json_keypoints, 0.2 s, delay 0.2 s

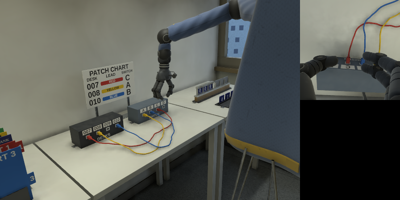R 798 -274 141, 1 5 -100, -7 100 5, 53, tips 0 -38 162, 15 38 165, -15 38 165. Base. Camera -127 712 565, 69 -65 -31, -70 -72 -5
{"arm": {"points": [797.3, -280.6, 260.8, 800.6, -311.0, 139.0, 795.8, -237.8, 142.8], "thumb": [0.0, -38.4, 162.0], "index": [15.2, 37.5, 165.0], "middle": [-15.2, 37.5, 164.8]}, "base": [0.0, 0.0, 0.000]}

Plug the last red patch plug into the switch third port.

{"arm": {"points": [775.5, -275.4, 345.5, 775.9, -311.7, 225.3, 774.5, -237.2, 225.8], "thumb": [0.0, -38.9, 163.0], "index": [15.2, 37.9, 165.1], "middle": [-15.2, 38.4, 165.2]}}
